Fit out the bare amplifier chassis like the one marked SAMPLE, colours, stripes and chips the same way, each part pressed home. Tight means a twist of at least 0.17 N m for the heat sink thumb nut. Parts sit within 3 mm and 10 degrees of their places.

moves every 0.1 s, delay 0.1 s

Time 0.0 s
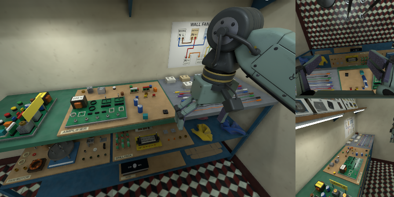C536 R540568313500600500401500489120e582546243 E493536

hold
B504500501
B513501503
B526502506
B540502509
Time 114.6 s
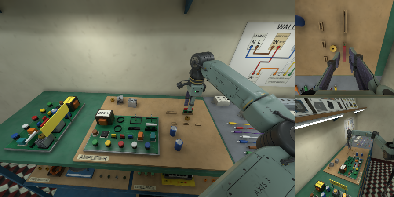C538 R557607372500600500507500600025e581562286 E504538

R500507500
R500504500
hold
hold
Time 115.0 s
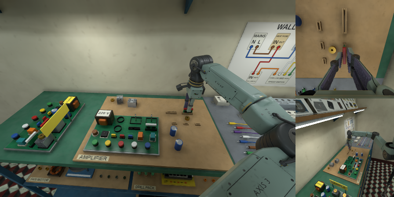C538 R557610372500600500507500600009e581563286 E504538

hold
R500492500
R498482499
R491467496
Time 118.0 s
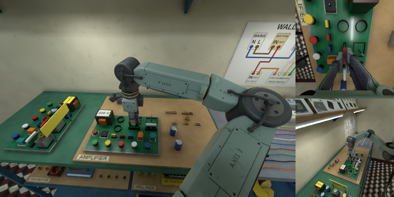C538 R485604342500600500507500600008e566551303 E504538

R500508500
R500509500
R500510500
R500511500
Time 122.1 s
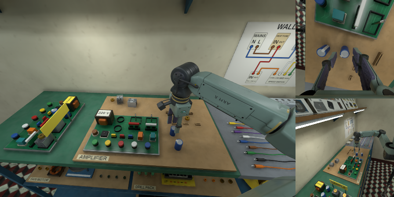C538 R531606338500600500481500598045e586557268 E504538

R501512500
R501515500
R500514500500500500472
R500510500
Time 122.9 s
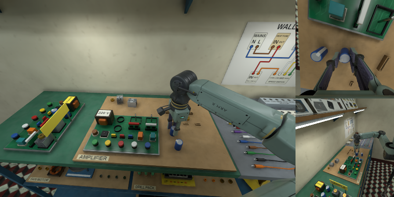C538 R531613338500600500481500598029e587560268 E504538

R500492500
R498482501
R491468503500503500500
R481459505500507500500
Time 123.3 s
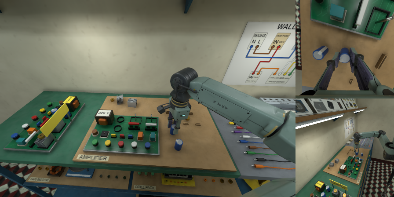C538 R531609338500600500481500598028e587558268 E504538

R465460510500513500500
R452470513500517500500
R442482517500520500500e470475543
R438494517500522500500e469489549
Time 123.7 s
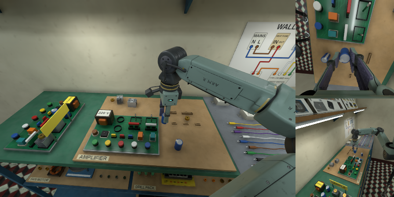C538 R517593342500600500498500600028e579546278 E504538

R437500518500523501500e467502554
R436501518501523501500e463502551
R437506518501522501500e460507549
R441513516501521501500e460509543
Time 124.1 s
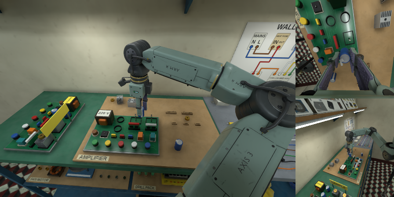C538 R490592350500600499531500595028e564544300 E504538

R451524514501518501500e465509533
R462531511501514501500
R479527506501508501500
R491518503
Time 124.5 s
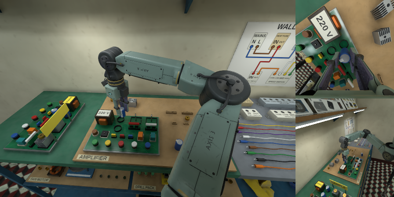C538 R468600356500600500555500583028e548547316 E504538

R498509501
R500503500500500500500
R501501500
hold
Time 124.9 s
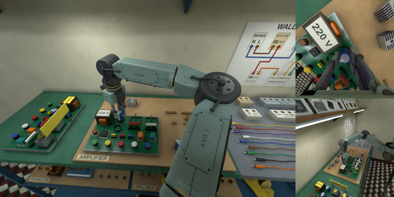C538 R465605356500600500558500582028e547549317 E504538

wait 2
R500501501
R500502501
R500503501
R501504500
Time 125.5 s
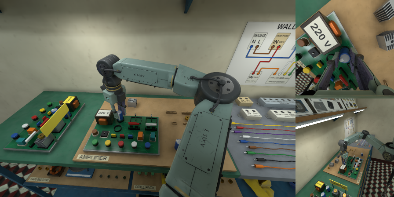C538 R466606357500600500558500582028e547549317 E504538

R500505500
R500506500
R500506500
R500506500
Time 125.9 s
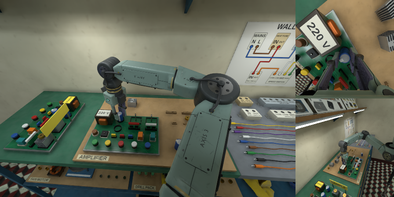C538 R466608357500600500558500582028e547550318 E504538

R500508500
R500510500
R500511500
R500511500
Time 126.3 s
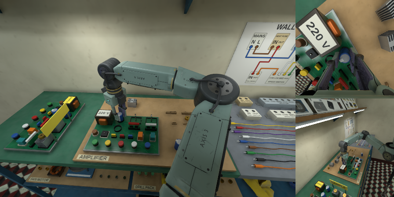C538 R466609357500600501558500582028e547550318 E504538

hold
R500510500
R500505500
R500500500
R500499500
R500498500
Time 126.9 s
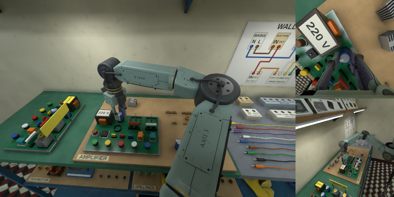C538 R466608357500600500558500582028e547550317 E504538

hold
hold
R500498500499500500510
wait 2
R500500500
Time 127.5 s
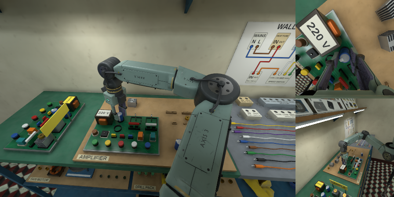C538 R466608357500600500558500582035e547550318 E504538

hold
hold
R500497500
R500490500
R500482500
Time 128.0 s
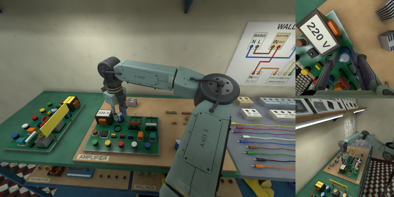C538 R466608357500600500558500582038e547550318 E504538

R500477500
R502480505500497500514
R505489514500494500500
R509497526500490500500
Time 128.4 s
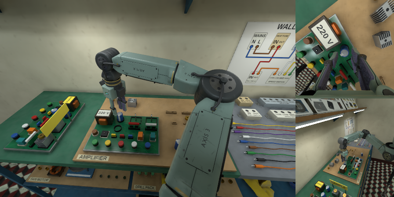C538 R466599358500600500556500583038e546546317 E504538

R514500539500484500500
R517501548500480500500
R518503552501478500500
R516508546501480499500
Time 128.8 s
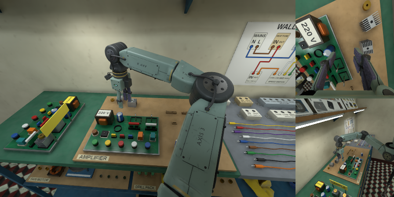C538 R472598373499600499537501593052e543550320 E504538

R513516537501484499500
R508519524501490500500
R504517512501495500500
R501511504
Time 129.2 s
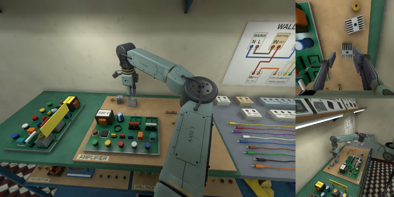C538 R477604389500600499514501599052e539556325 E504538

hold
hold
hold
hold
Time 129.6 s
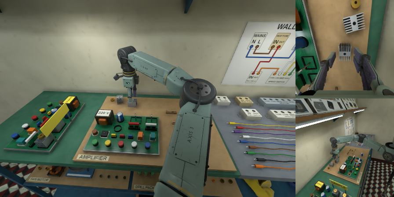C538 R478607390500600500512500599052e539558325 E504538

hold
R501505500
R501511500500501500500
R501514500
R500513500500501500473
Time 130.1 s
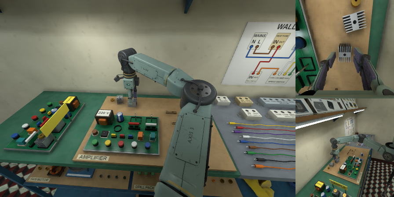C538 R478610390500600500513500599052e539559325 E504538

R500509500
R500505500
hold
hold
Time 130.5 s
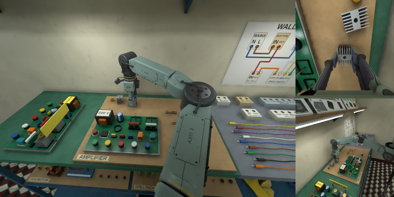C538 R478613390500600500514500599036e540560325 E504538

hold
R499493500
R500483499
R502469492500499500500
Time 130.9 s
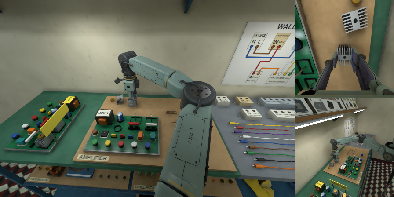C538 R478611390500600500514500599036e540560325 E504538

R504460483
R507459469500498500500
R511467456500497500500
R513480447499497500500
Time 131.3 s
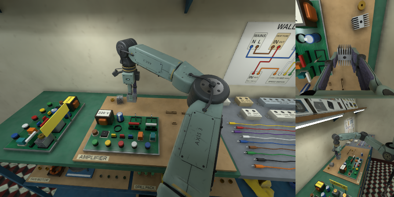C538 R480595380500600501511499599036e544552321 E504538

R513492445499497500500
R511500453499497500500
R509504464
R505508480498499500500
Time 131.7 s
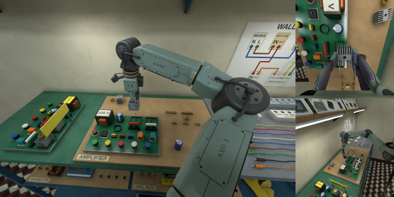C538 R485592359500600502507498600036e557548309 E504538

R501510492
R500508498
hold
hold
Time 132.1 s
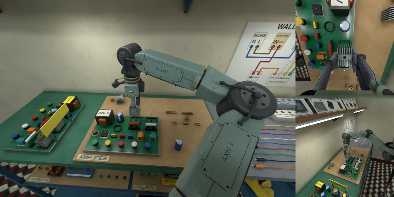C538 R486596355500600500506500600036e561550307 E504538

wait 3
R500501501
R500503501
R500504500
R500505500
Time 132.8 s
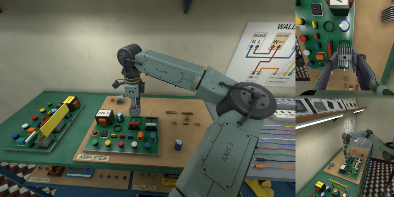C538 R486596356500600500506500600036e561550307 E504538

R500506500
R500508500
R500509500
R500511500
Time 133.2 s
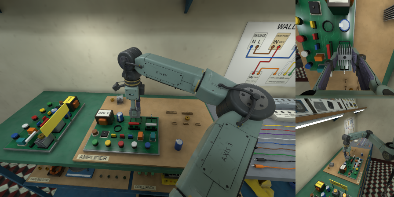C538 R486600356500600500506500600036e561552308 E504538

R500513500
R500513500
R500513499
R500510500
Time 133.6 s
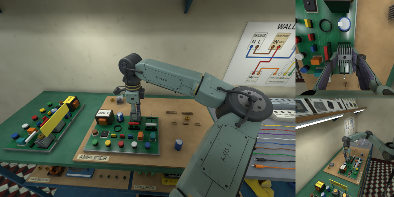C538 R486605356500600500506500600036e562554308 E504538

R500507500
R500505500
R501505500
R500505500
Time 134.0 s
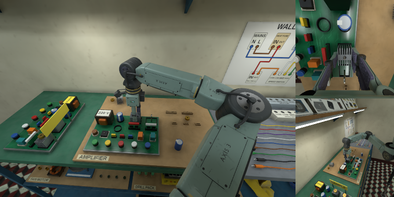C538 R486608356500600500506500600036e562556308 E504538

R500505500
R500503500
R500501500
hold
hold
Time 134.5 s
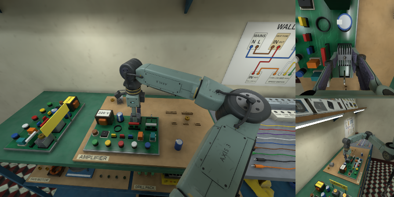C538 R486609356500600500506500600036e562556308 E504538

R500501500500500500510
R500501500500500500509
hold
hold
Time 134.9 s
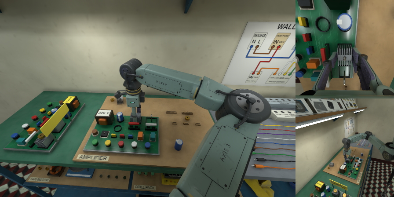C538 R486609356500600500506500600045e562556308 E504538

R500496500
R500488500
R501479499
R503472498500501500500
